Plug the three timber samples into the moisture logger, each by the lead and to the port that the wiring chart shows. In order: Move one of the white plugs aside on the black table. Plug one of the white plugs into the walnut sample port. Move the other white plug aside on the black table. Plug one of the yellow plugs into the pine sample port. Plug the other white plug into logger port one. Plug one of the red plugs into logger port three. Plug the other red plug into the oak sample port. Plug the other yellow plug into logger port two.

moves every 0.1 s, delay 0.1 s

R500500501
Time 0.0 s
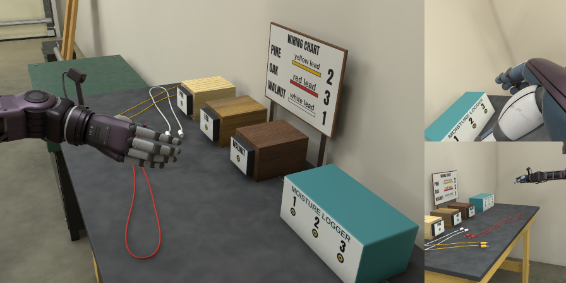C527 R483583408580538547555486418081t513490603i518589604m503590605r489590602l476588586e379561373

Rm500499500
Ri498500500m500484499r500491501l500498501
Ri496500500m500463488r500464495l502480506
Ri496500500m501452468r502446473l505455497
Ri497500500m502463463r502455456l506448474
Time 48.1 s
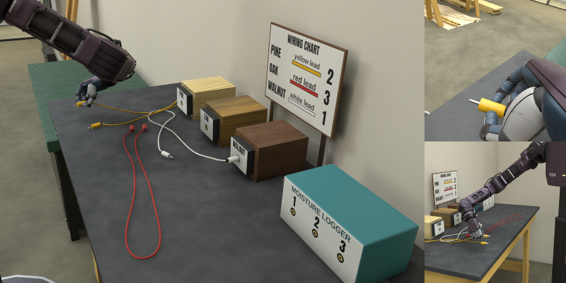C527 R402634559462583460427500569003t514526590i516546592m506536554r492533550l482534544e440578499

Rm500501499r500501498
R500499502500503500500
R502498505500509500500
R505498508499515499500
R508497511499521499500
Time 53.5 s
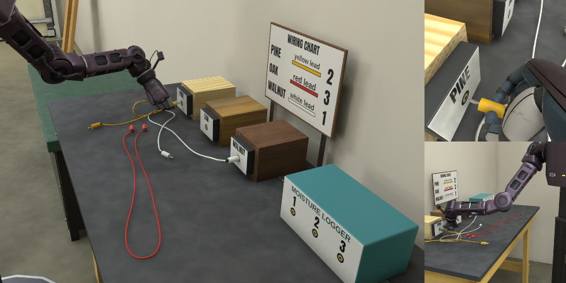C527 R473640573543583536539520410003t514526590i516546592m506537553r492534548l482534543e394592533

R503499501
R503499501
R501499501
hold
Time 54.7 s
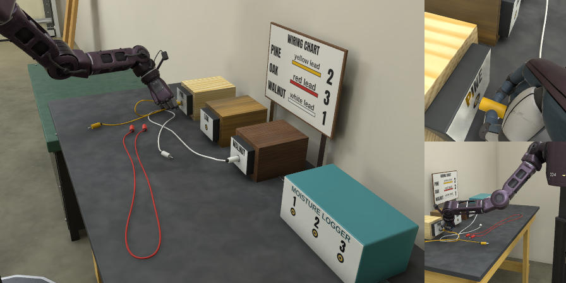C527 R476640574543583536538520410003t515527590i515546592m506537553r492536547l482535542e399590535

R507499505
R507499505
R507498505
R506499505500500500500t503518490i505480485
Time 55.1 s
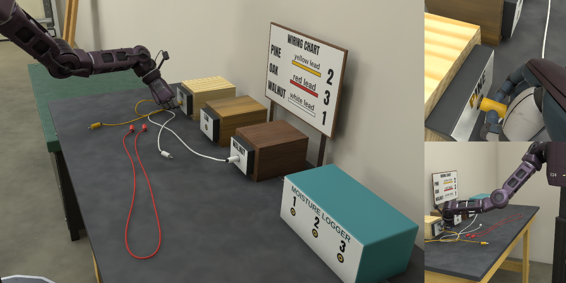C527 R478640575543582537539520410002t514527590i515547592m506537553r492536547l482535542e400589535

hold
R503498502
R500498500
R498499499
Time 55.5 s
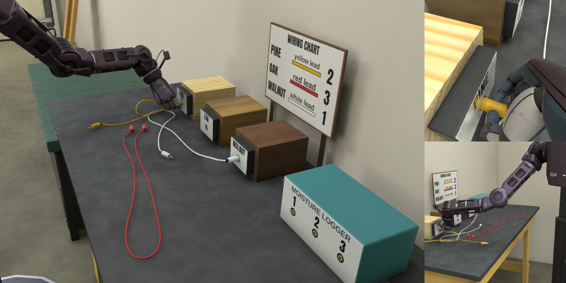C527 R478640575543582537539520410002t514527590i515547592m506537553r492536547l482535542e401589535

R496499499
hold
hold
hold
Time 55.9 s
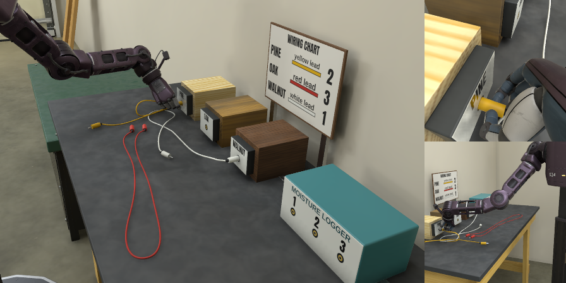C527 R478640575543582537539520410003t515527590i515547592m506537553r492536547l482535542e399590535

Rt501510495i503488493
Rt499500500i500499500
Rt500498500i500502500
Rt500495500i500503499
Rt500491499i499512498m500500502r500500501l500500501
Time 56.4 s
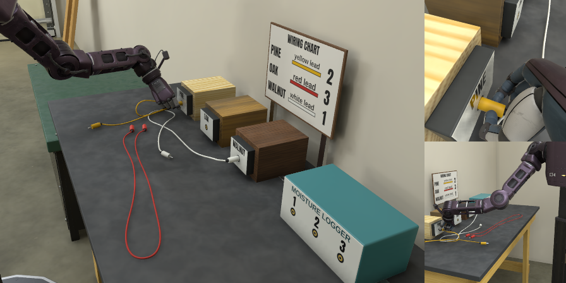C527 R477640575543582537539520410005t515526591i515549593m506537553r492536547l482535542e399590535

Rt499490500i499513498m500500505r500499504l501498504
Rt499496500i499510499r500499503l500499503
R499499499t499501501i499503500m500500505r500499505l501498505
R498493498i500499500m500500504l500499503
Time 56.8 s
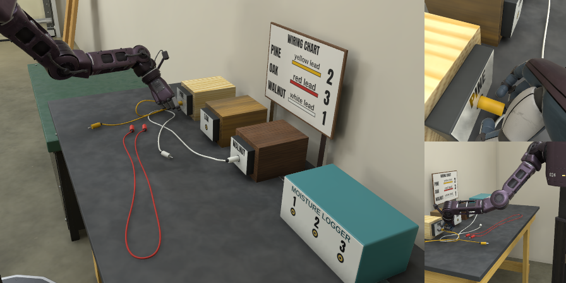C527 R477640575543582537539520410020t514516590i514561591m506537557r492535550l482534545e399590535

R494484497m500499504r500500503l500499503
R488476495i500499500
R480474492r500500502l500500501e473506502
R477475490l501500501
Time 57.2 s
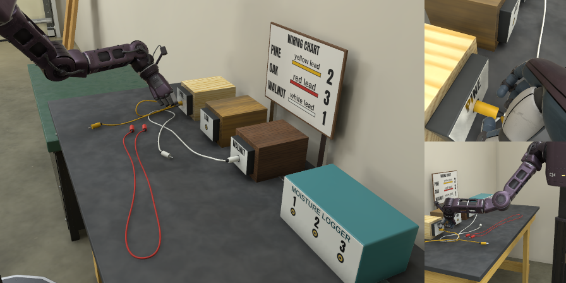C527 R475635574543582537539520410017t514519591i514560591m506536562r492535554l482533549e395591534

R479480490
R485487493r500499501
R493494496
hold
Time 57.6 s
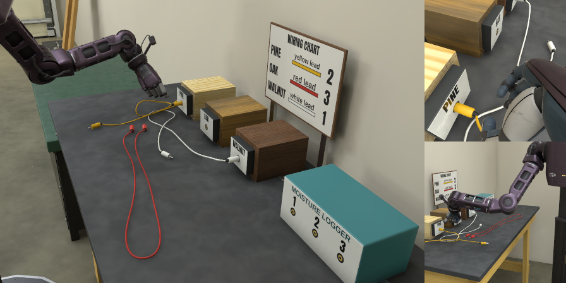C527 R467627570543582537539520410016t514519591i514560591m506536562r492534555l482533550e385593534

hold
hold
R501499493499505499500
R505498484498511499500t501503499i501497499r500500499e502495506
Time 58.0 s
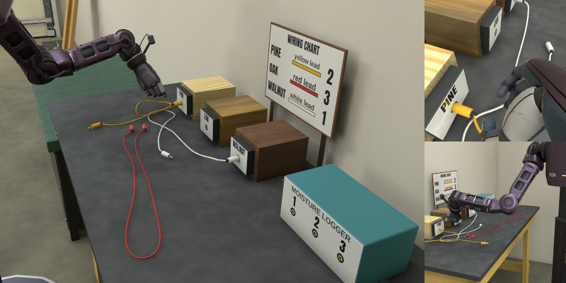C527 R467626570543582537539520410016t514519591i514560591m506536562r492534556l482533550e384593534

R509498475497518499500t500501500i500499500r499500500e503489513
R511498469496522499500t501504499i501496499m500500499r500500499e506485516
R512498465495525499500t500499500i500500501m499500500r500500501e510482517
R511499461495527499500t500503499i500497499r500500499e514480517
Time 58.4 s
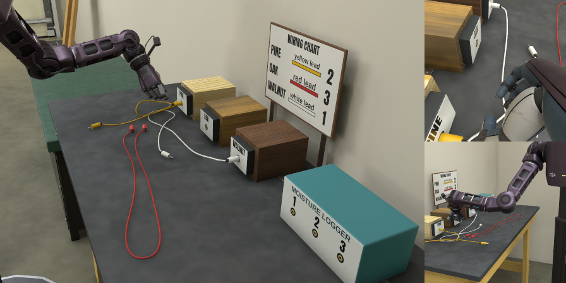C527 R471626561550583524519516403014t514521590i514558591m506536562r491534555l482533550e385590538

R508502460495527499500t500499500i500501500r500500501e516481515
R505504458495527500500i500501500e518482512
R502506455495526501500e520483510
R499507453495526501500e523484506
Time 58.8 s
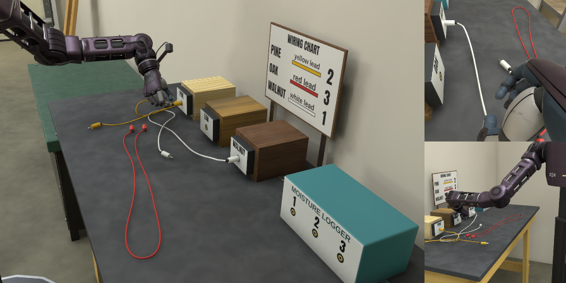C527 R475627544555583498482510402012t514522590i515557591m505536562r492534556l482533550e391583544

R496510452495526501500r500500499e525486503
R495512453495526502500e528488499
R495514459496522502500e528492496
R495515466497518502500e526495492
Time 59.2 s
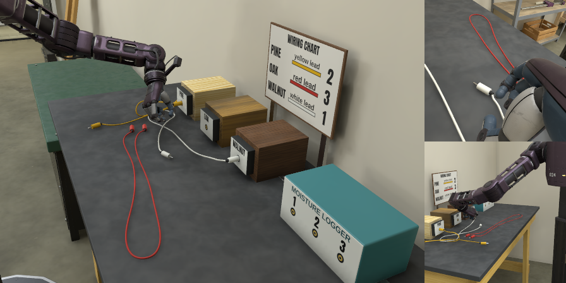C527 R474631524549583474448503414013t514521590i514558591m505536562r492534555l482533550e401577546

R496517479498511501500e521497492
R498517491499505500500e515499492
R499511498
R499504499
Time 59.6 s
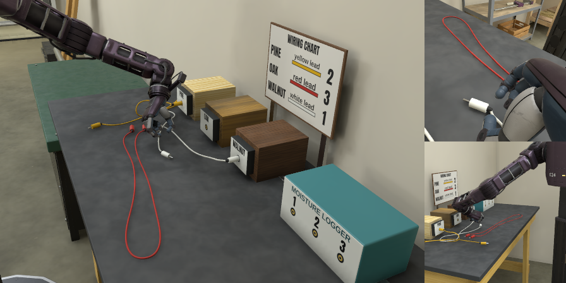C527 R473638514542583463434499425013t514521590i514558591m505536562r492533555l482533550e409575543

hold
hold
hold
R500504491501501500500e505499498
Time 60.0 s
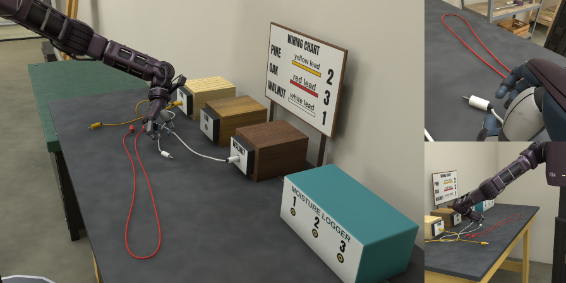C527 R473639514542583463434500425013t514521590i514558591m505536562r492533555l482533550e409576543

R501508483e508500496
R501511480e508503494
R501511483
R500511488
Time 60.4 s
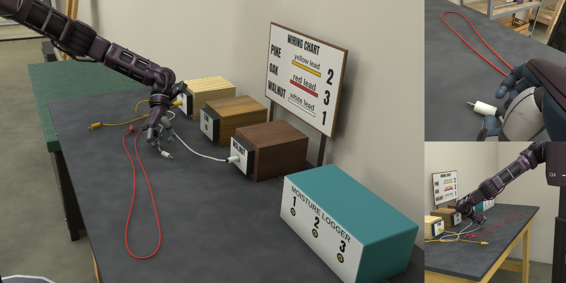C527 R473643508541583463433500425013t514521590i514558591m505536562r492533555l482533550e411576541

R499511494
R499511497500501500500
R499510499t500505500i500496500
R499507499
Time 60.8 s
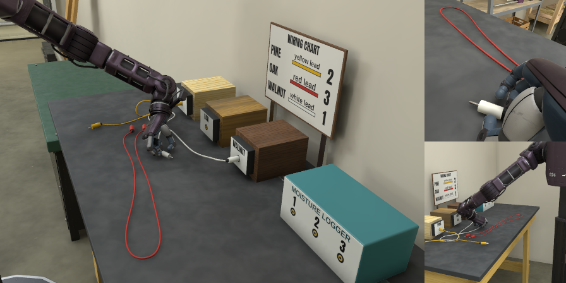C527 R474648506541583463433500426013t514521590i514558591m505536562r492533555l482533550e413579538

R499504500i500495500
Ri500495500
hold
Rt500501500i500495500
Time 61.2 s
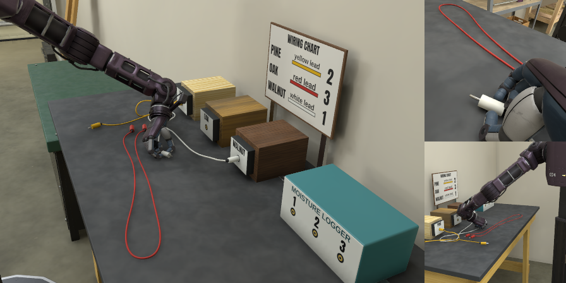C527 R474649506541583463433500426006t514526590i515553592m505536561r492533555l482533550e414580536

Rt500497500i500495500
hold
Rt501502499i501498498
Rt501509497i501493495m501501499r500501498l500501499
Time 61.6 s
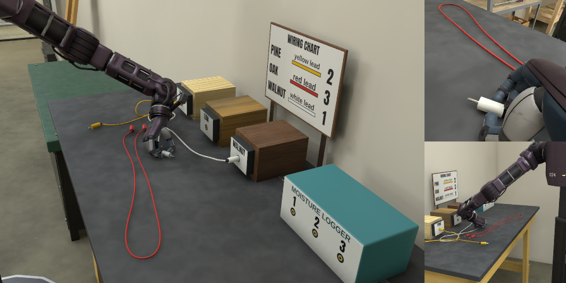C527 R474649506541583463433500426006t514524590i515549592m505536561r492533555l482533550e414580536

R499495499t502515494i503488492m501500497r500500497l500500498
R499489499t502515493i503487492
R499481500t501511495i502490495m500500497r500500498l501500498
R499475500t500506498i501494498m500500497r500500498l501500498
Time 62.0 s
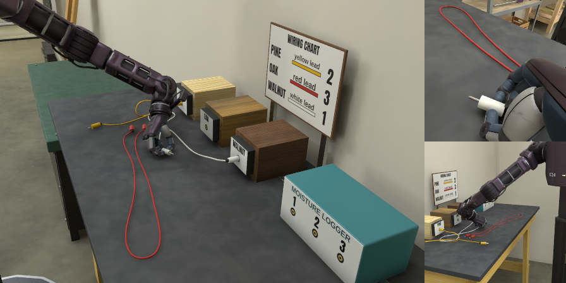C527 R474647506541583463433500426002t515527589i516548590m506536559r492534553l482533548e413579538

R499472500r500500498e495484516
R499472499500500500500m500500497r500500498l500500498
R498479499t501507497i501493496r500500498l500500498
R499489499m500500498r500500498
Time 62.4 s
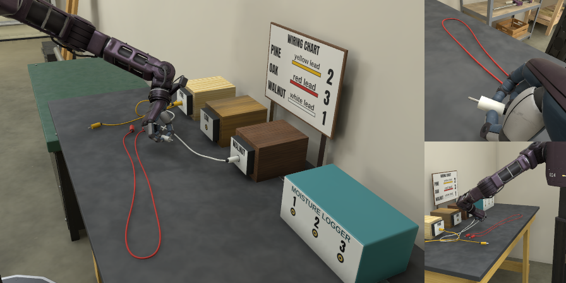C527 R474636506541584464433500426003t514527590i515548591m506536555r492534550l483533546e410573544

Rm500501498r500501498l500501498
hold
hold
hold
Rr499501499l500501499 B494497502
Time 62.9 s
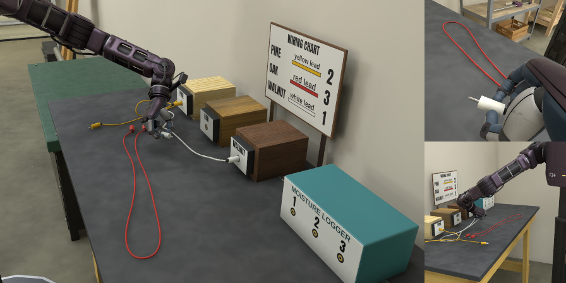C527 R474635506541584463433500426003t514527590i515548591m506537553r492534548l482534543e410572545

B484493506
B473488510
B463483513
R499499497 B454478516
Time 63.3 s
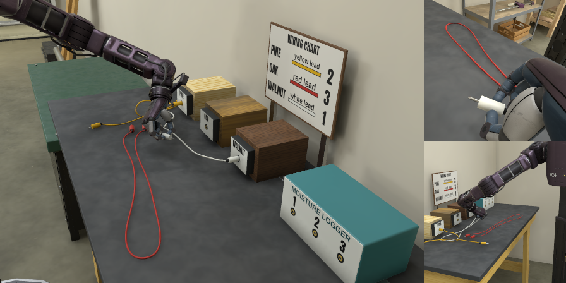C527 R475635502541583464434500425003t514527590i515548591m506537553r491535547l482535543e411572540

B448475519
B443473521
B440472522
B441472522
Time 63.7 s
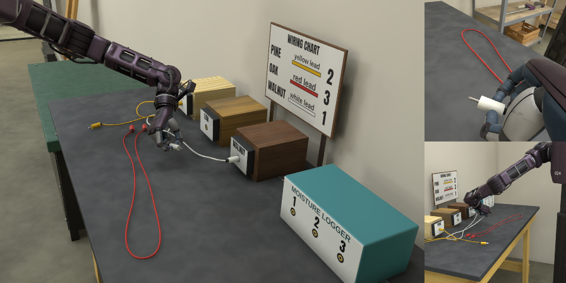C527 R482635487543584466438500421003t514527590i515548591m506537553r491535547l482535543e416572522

B442473521
B446474519
B452477517
B460481515
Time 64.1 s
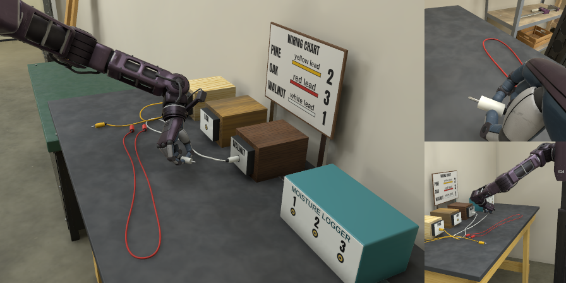C527 R491634470545584469443500418003t514527590i515548591m506537553r491535547l482535543e422572501

B469486511
B480491507
B491496503
hold
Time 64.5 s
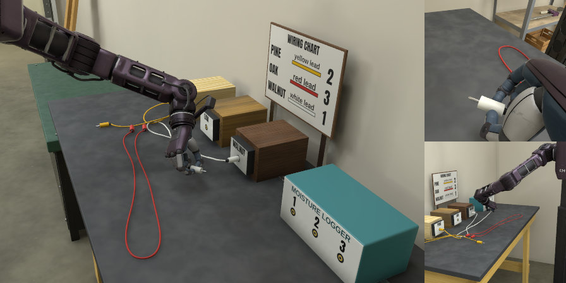C527 R496634461546584471446500416003t514527590i515548591m506537553r491535547l482535543e426572490

hold
Ri501494497r500501499
hold
hold
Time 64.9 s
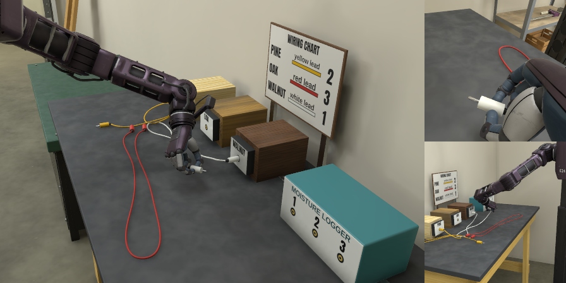C527 R496634462546583470446500416003t514527590i515548591m506537553r491535547l482535543e427572490

hold
hold
R505498492501495500500
R512496482503488500500
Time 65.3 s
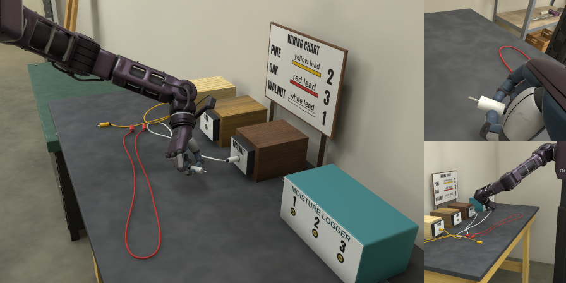C527 R496635461546584471446500416003t514527590i515548591m506537553r491536547l482535542e427572490

R519493471505482500500
R524492464506477500500t501508496i501493497
R527493460506475501500t502510495i502492496e515491500
R529495459506473501500t502511494i502490494e528485498
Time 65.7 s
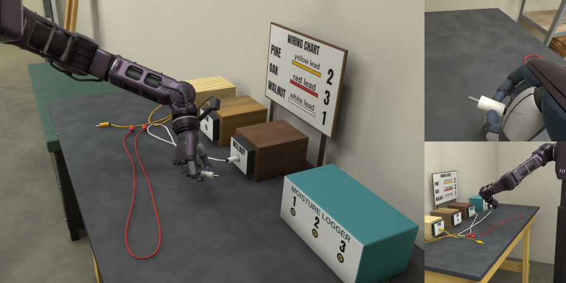C527 R504633452551585487466506406003t514527590i515548591m506537553r491536547l482535542e426572490

R529498458506473502500t502512493i503488493e538486492
R529502456505473502500t501514493i502487492e535505480
R529506457504474502500t501515492i503486491e529526467
R529508460504474502500
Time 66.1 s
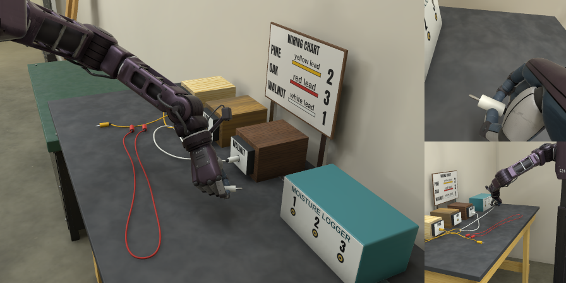C527 R516633436548587513502513401002t515528589i515548591m506537553r491536547l482535542e438569486

R529509469504477503500
R529509477503481503500
R529508489503487502500
R528508499502492501500
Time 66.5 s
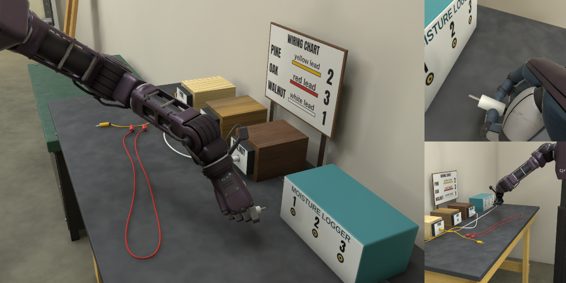C527 R528637424538588530532518407002t514528589i516548591m506537553r491536547l482535542e448581470

R524507506
R519505508
R511502506500500499500
Rt501510495i502489494
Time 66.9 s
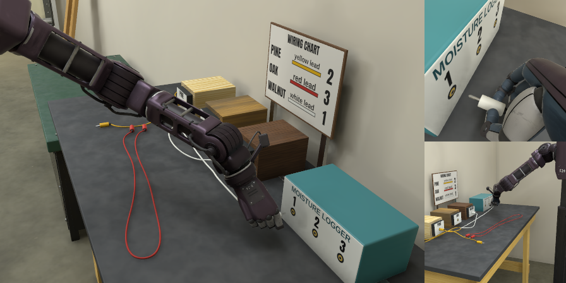C527 R538640425534588534538520410002t514528589i516548591m506537553r491536547l482535542e455580462

Rt501505498i501494497m500501499
hold
R499499500
hold
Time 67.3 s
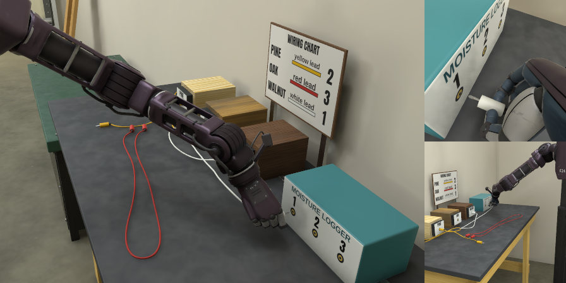C527 R539640425535587534538520410004t515527590i516548591m506538552r491536547l482535542e456580462

R501500502499499502500
R503500503499499503500
R503500503499499503500
R502499501
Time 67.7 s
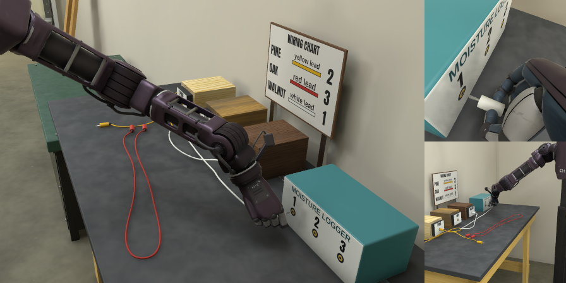C527 R540640426533588534539520410004t515527590i516548591m506538552r491536547l482535542e457580461

R502499501
R503499502
R503499502
R503499502
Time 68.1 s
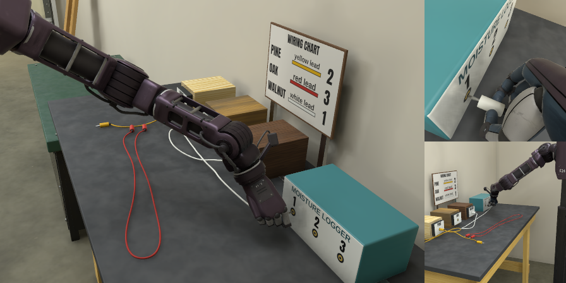C527 R541640427531589533539520410004t515527590i516548591m506538552r491536547l482535542e458579460

hold
hold
R500499501t500508496i501492496
Rt501510496i502491495
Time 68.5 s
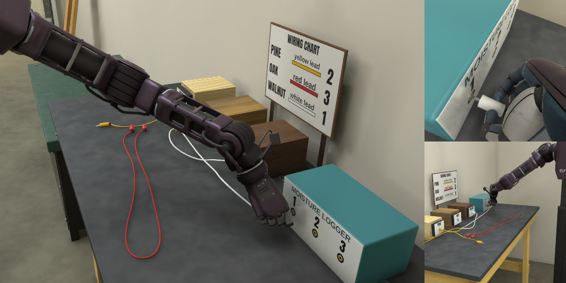C527 R542640427531589533539520410004t515527590i516548591m506538552r491536547l482535542e459579460

Rt501512495i502489494
R500499501t502516491i503485490m500499501
R502499502t503518489i502482487
R504499504
